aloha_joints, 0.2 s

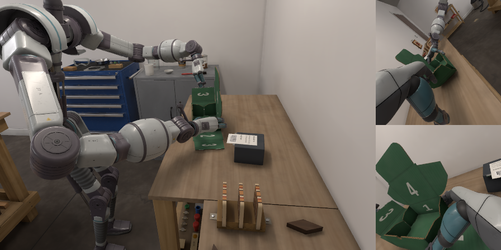R joints 44 51 -59 100 77 -13 49, 668 -84 44, 2 88 -47, 100 -2 0, 119, tips 23 -17 149, 30 137 149, 7 136 152. L joints 56 54 -47 97 99 -64 -72, 676 245 123, 28 -11 -95, 4 99 -11, 63, tips 21 -1 153, 22 -116 154, 9 -54 93. Torso joints 552. Base. Camera 584 -1106 559, -1 89 -45, 100 -2 -6
[0.970, 0.949, -0.812, 1.689, 1.728, -1.113, -1.253, 0.53, 0.021, -0.001, 0.153, 0.022, -0.116, 0.154, 0.009, -0.054, 0.093, 0.771, 0.884, -1.032, 1.753, 1.342, -0.226, 0.850, 1.00, 0.023, -0.017, 0.149, 0.030, 0.137, 0.149, 0.007, 0.136, 0.152, 0.552, 0.000, 0.000, 0.000]

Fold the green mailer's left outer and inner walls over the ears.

[1.003, 0.933, -0.834, 1.719, 1.674, -1.127, -1.180, 0.49, 0.021, -0.007, 0.154, 0.022, -0.111, 0.155, 0.009, -0.055, 0.092, 0.773, 0.883, -1.032, 1.751, 1.344, -0.231, 0.851, 1.00, 0.021, -0.001, 0.152, 0.030, 0.126, 0.153, 0.006, 0.123, 0.154, 0.552, 0.000, 0.000, 0.000]
